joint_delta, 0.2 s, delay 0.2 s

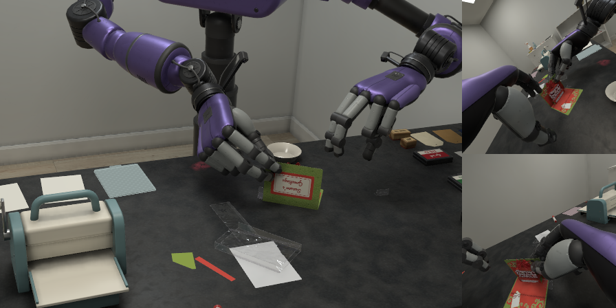R joints 72 -11 -88 64 19 -32 118, 795 485 92, -1 82 -57, 99 7 8, 0, tips 27 70 217, 42 91 219, 11 92 219, -17 75 97, -38 73 88. L joints -21 62 34 114 89 -49 -23, 657 653 129, 33 -16 -93, -84 39 -37, 127, tips 26 -5 218, 42 -156 219, 11 -159 219, -18 -70 116, -37 -68 104. Torso joints 402. Camera 2283 968 875, -84 -33 -43, -39 92 6

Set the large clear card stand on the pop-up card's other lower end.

R500500499498502502499500t503522492i497488495m499491496r500500500l501500500 L546539449457494519666467t500482500i500519500m500520500r500499500l500500499
